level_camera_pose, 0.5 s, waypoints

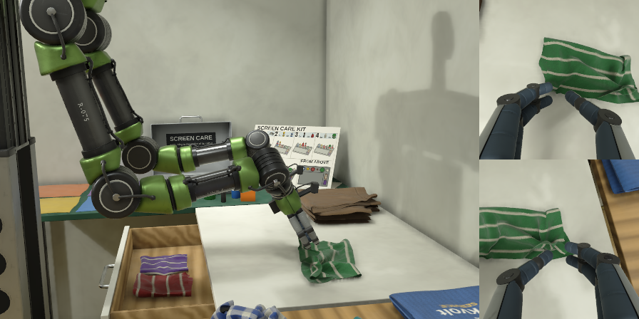R 165 419 1245, 47 88 4, 4 2 -100, 18, tips 0 -18 146, 12 17 146, -12 17 147. L 157 418 1454, 47 88 0, 2 -2 -100, 18, tips 0 18 146, 12 -18 146, -12 -17 146. Base. Camera 1326, 0 17 99, 100 2 0
R541605561547588504504502400018t500500500i500500500m500500500 L539605613547588500502498400018t500500500i500500500m500500500 B500500500

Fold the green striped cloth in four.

R555608564540589520511517402006t500508499i500494499m500493499 L550608614551585485495485401007t500491498i500506499m500507499
